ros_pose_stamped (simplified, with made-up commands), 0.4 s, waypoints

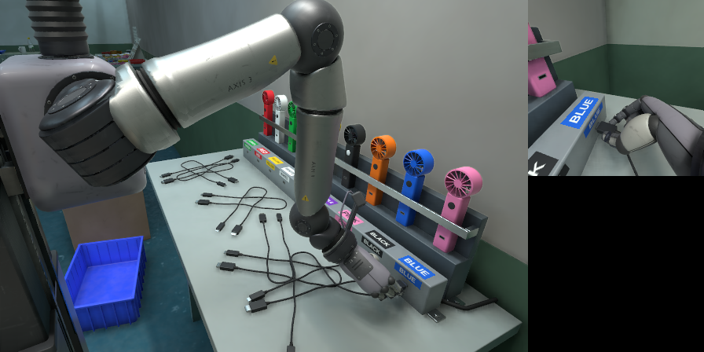R 477 -300 841, 72 -8 -69, -18 -98 -8, 5, tips 12 26 103, 13 50 105, 6 38 53, -8 36 47. Base. Camera 51 -566 1269, 45 78 -43, 87 -49 1
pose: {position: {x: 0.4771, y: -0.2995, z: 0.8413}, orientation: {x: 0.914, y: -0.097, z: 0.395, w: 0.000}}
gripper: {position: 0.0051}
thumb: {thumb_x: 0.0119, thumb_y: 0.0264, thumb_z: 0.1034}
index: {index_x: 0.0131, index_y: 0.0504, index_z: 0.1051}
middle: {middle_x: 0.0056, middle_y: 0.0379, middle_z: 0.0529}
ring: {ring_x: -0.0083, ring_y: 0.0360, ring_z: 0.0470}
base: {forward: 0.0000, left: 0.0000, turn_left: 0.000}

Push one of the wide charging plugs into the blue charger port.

pose: {position: {x: 0.4867, y: -0.3018, z: 0.8419}, orientation: {x: 0.914, y: -0.084, z: 0.397, w: 0.004}}
gripper: {position: 0.0000}
thumb: {thumb_x: 0.0189, thumb_y: 0.0520, thumb_z: 0.0923}
index: {index_x: 0.0186, index_y: 0.0237, index_z: 0.0913}
ring: {ring_x: -0.0082, ring_y: 0.0361, ring_z: 0.0469}
base: {forward: 0.0001, left: 0.0000, turn_left: 0.000}
